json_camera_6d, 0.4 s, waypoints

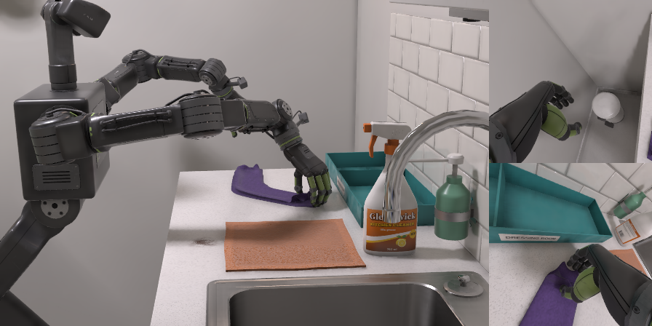R 166 85 1682, -3 93 35, 80 23 -55, 42, tips 15 19 124, 21 76 126, 4 76 125, -12 75 121, -28 78 109. L -11 -99 2099, 2 97 25, -66 20 -73, 44, tips 15 -18 124, 21 -76 125, 4 -77 125, -12 -77 121, -28 -79 109. Base. Camera 1438, -2 -97 -25
{"right": {"position": [0.166, 0.085, 1.682], "rotation": [0.599, -0.267, 0.755, 0.800, 0.235, -0.552], "gripper": 0.042, "thumb": [0.015, 0.019, 0.124], "index": [0.021, 0.076, 0.126], "middle": [0.004, 0.076, 0.125], "ring": [-0.012, 0.075, 0.121], "little": [-0.028, 0.078, 0.109]}, "left": {"position": [-0.011, -0.099, 2.099], "rotation": [0.755, 0.154, -0.637, -0.655, 0.204, -0.728], "gripper": 0.044, "thumb": [0.015, -0.018, 0.124], "index": [0.021, -0.076, 0.125], "middle": [0.004, -0.077, 0.125], "ring": [-0.012, -0.077, 0.121], "little": [-0.028, -0.079, 0.109]}, "base": [0.000, 0.000, 0.000]}

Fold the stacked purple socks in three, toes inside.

{"right": {"position": [0.160, 0.085, 1.687], "rotation": [0.598, -0.266, 0.756, 0.801, 0.241, -0.548], "gripper": 0.028, "thumb": [0.015, 0.024, 0.124], "index": [0.021, 0.066, 0.125], "middle": [0.004, 0.068, 0.125], "ring": [-0.012, 0.067, 0.121], "little": [-0.028, 0.071, 0.109]}, "left": {"position": [-0.011, -0.098, 2.099], "rotation": [0.755, 0.155, -0.637, -0.655, 0.204, -0.727], "gripper": 0.044, "thumb": [0.015, -0.017, 0.125], "index": [0.021, -0.076, 0.125], "middle": [0.004, -0.077, 0.126], "ring": [-0.012, -0.077, 0.121], "little": [-0.028, -0.079, 0.109]}, "base": [0.000, 0.000, 0.000]}
